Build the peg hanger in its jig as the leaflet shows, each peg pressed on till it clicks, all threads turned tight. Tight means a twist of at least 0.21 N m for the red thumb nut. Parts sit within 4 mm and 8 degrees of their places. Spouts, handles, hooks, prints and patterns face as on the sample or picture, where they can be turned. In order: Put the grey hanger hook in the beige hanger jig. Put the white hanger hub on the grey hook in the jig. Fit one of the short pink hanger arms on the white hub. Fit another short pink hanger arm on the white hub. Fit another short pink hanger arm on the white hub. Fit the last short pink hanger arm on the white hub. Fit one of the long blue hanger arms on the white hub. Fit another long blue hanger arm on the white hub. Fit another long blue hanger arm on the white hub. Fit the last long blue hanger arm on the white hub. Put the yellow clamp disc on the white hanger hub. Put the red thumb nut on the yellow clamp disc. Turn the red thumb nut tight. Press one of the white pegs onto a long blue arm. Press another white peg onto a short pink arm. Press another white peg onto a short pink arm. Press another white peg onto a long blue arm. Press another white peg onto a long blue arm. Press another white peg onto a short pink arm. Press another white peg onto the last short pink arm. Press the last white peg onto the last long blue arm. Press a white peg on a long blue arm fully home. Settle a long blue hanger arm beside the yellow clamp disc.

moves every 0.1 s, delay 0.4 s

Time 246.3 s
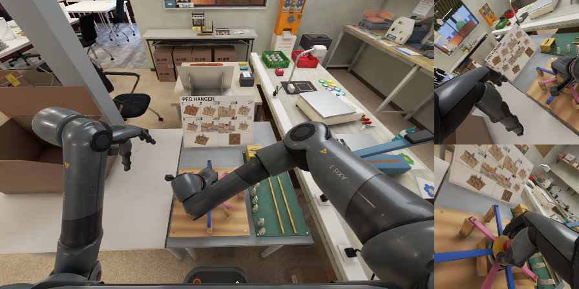C549 R487660333503600504554495584042t517517623i526576625m506576624r487541567e552569311 L437602333500600500466500406096t517513622i529394623m506393625r482393621e420619251 E500549

R500500499499450501500e527474500
R500500500500450501500
R501499499500453501500e522480497
R501500499500461500500
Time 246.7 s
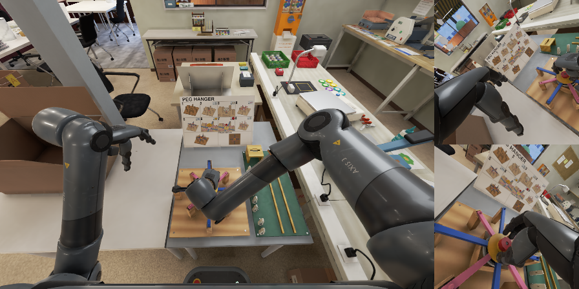C549 R489659332501600505517495598042t517517623i526576625m506576624r487541567e559561313 L437603333500600500466500406096t517513622i529394623m506393625r482393621e419619251 E500549

R501500500499470500500t500502500i500497500m500498500
R501501500499484500500t500508500i499492500m500492500
Rt500512500i499488500m500489500
R500500501500499501500t500511500i499488500m500489500
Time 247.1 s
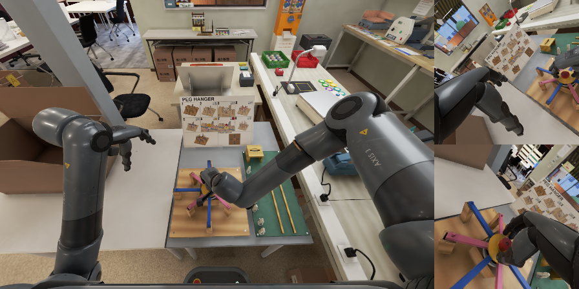C549 R489659331497600505449495586042t517517623i526576625m506576624r487541567e570551312 L436603333500600500466500406096t517513622i529394623m506393625r482393621e419619251 E500549

Rt500510500i500495500m500491500
Rt501506498i500497499m500498499r500500499
R500500500t502522493i499491496m500492496r500500497
Rt504534486i499484494m500486493
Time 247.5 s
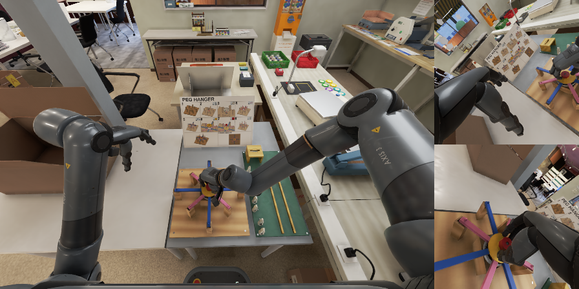C549 R490660331497600503427495568029t517524623i526569625m506569624r487541567e574550311 L437603333500600500466500406096t517513622i529394623m506393625r482393621e419619250 E500549

Rt503527491i499487496m500488495r500500497
Rt503528490i499484495m500486494r500500497
Rt504528490r500500497
Rr500500497
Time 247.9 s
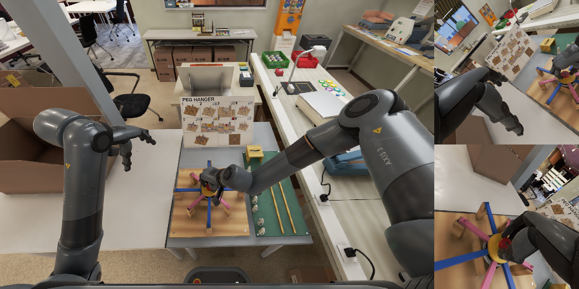C549 R490660331496600503427495568024t517526624i525566625m506567625r487541566e575550311 L437603333500600500466500406096t517513622i529394623m506393625r482393621e419619251 E500549

hold
Rt504529489m500486494r500500497
Rt504530489m500485494
R500499500500501500500t504531488i499483495r500501497
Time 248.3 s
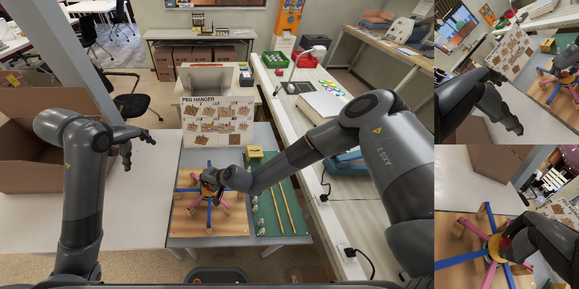C549 R490660331496600503427495568023t516527623i525566624m506566624r487541562e575550311 L437603333500600500466500406096t517513622i529394623m506393625r482393621e419619251 E500549

R500500500500506500500m500484494
R500500500500511500500
R500500500500514500500t505532487m500484493r500501499e490500503
R499500500500515499500t506534486i499482493m500483492
R499500500500515499500t508537484i498481493m500481491
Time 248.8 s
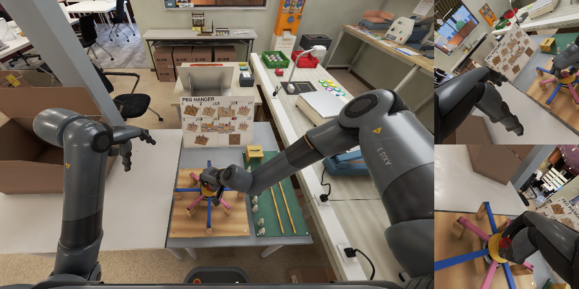C549 R490660331496600503427495568023t516527623i525566625m506566624r487541558e574550311 L437603333500600500466500406096t517513622i529394623m506393625r482393621e419619250 E500549

R500500500500513500500t509538483m500480491
R501500500500508500500t508534486i499485495m500481492
Rt508535485i499485494m500481491
Rt508536484i499484494m500480491
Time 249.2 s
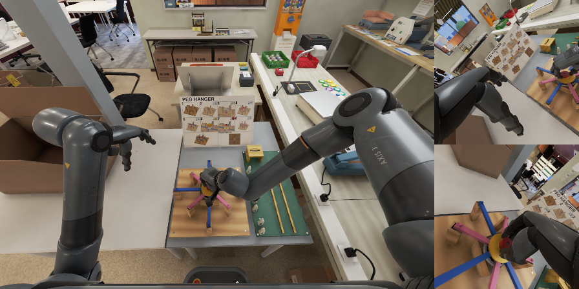C549 R490659331497600504441495580022t514527623i525564625m506567625r486542557e571550312 L437603333500600500466500406096t517513622i529394623m506393625r482393621e419619251 E500549

hold
hold
Rt504520494i499492497m500489496
Rt500499500i500499500m500499500
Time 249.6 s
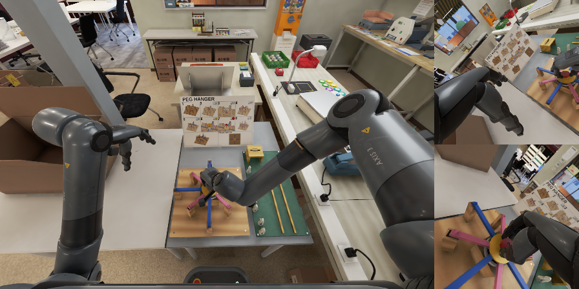C549 R489659331498600504451495587020t515528623i525562624m506567625r486542556e570551312 L437603333500600500466500406096t517513622i529394623m506393625r482393621e420619251 E500549

Ri500501500m500501500
Rt500499500i500502500m500501500
Rt500499500i500502500m500502500
Rt500498500i500502500m500502500
Rt501493500i501508500m500507500r500499504
Ri501510500m500505500r500498506
Rt502496500i501508500m500502500r500498508
Ri500502500
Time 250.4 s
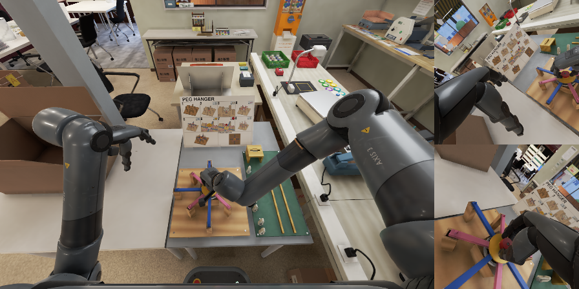C549 R489659331498600504451495587026t515525623i525565624m506569625r486542556e570551312 L437603333500600500466500406096t517513622i529394623m506393625r482393621e419619251 E500549

R501500500501497500500t501501500r500500504
R503500501501492500500
R503500502501484501500
R501499501500474501500r500500501e515497496
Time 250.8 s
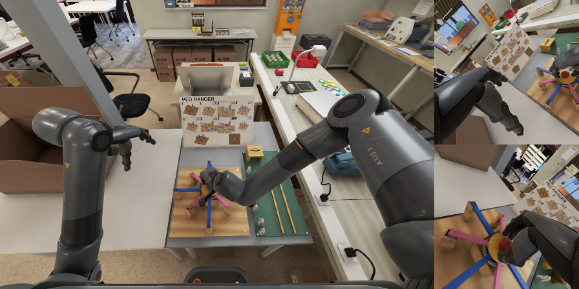C549 R490659331498600504451496587039t516519623i526574624m506574625r487541562e570551312 L437603333500600500466500406096t517513622i529394623m506393625r482393621e419619251 E500549

R501500500500466500500
R501500500500463500500
R501500500499465500500
R501500500499469500500
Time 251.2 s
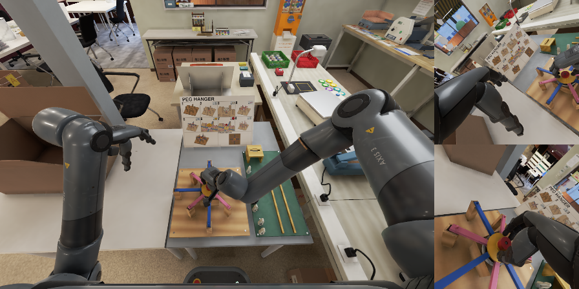C549 R490659331497600505444495583037t517520623i526574624m506573625r487540566e573551312 L437603333500600500466500406096t517513622i529394623m506393625r482393621e420619251 E500549

R501500500500478500500
R501500500500490500500
hold
hold
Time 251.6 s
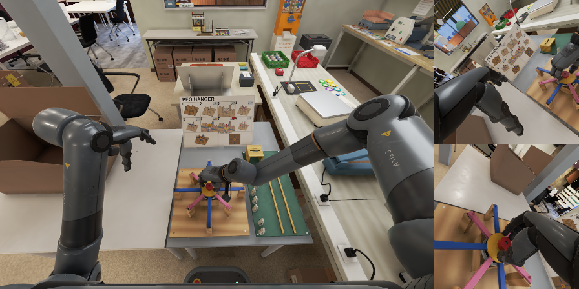C549 R490660331495600503412494547037t517520623i526573624m506573625r487540567e580553309 L437603333500600500466500406096t517513622i529394623m506393625r482393621e419619251 E500549

R499500500t500502500i500498500m500497499
Rt500508500i499493500m500491499
Rt500511500i499489500m500488500
R500500499t500511500i499489500m500490500
